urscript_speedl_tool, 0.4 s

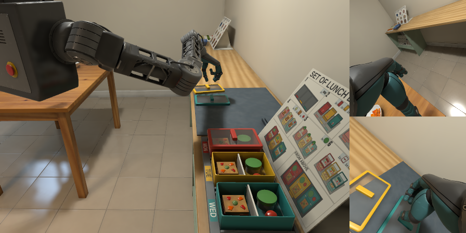R 170 388 1197, 0 100 0, 99 0 11, 24, tips 15 27 124, 24 67 125, 7 67 125, -10 40 66. L -632 258 1333, 0 100 0, -49 0 -87, 96, tips 15 12 123, 21 -106 124, 4 -106 125, -13 -107 122. Base. Camera 495, -1 44 90, 100 3 0

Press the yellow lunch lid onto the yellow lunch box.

speedl(in_tool([0.213, 0.019, 0.045, -0.01, 0.00, -0.06]), a=5) # right
rq_move(191) # right
set_thumb([0.000, 0.000, 0.000]) # right
set_index([0.000, 0.000, 0.000]) # right
set_middle([0.000, 0.000, 0.000]) # right
set_ring([0.000, 0.000, 0.000]) # right
speedl(in_tool([0.000, 0.000, 0.000, 0.00, 0.00, 0.00]), a=5) # left
rq_move(0) # left
set_thumb([0.000, 0.000, 0.000]) # left
set_index([0.000, 0.000, 0.000]) # left
set_middle([0.000, 0.000, 0.000]) # left
set_ring([0.000, 0.000, 0.000]) # left
set_base([0.000, 0.000, 0.000])
